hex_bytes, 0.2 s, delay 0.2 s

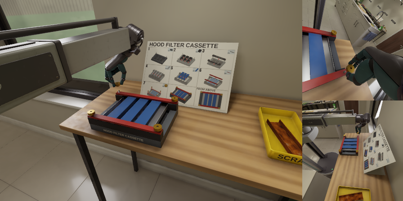R -179 307 710, 1 100 0, -94 1 -33, 20, tips 16 29 122, 24 64 123, 6 63 122, -8 29 64, -17 31 56. Base. Camera 425, -3 50 86, 100 6 0

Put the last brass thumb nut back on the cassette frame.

8067FD89D800800800F28800800800800800800800800800800800800800800800800800800
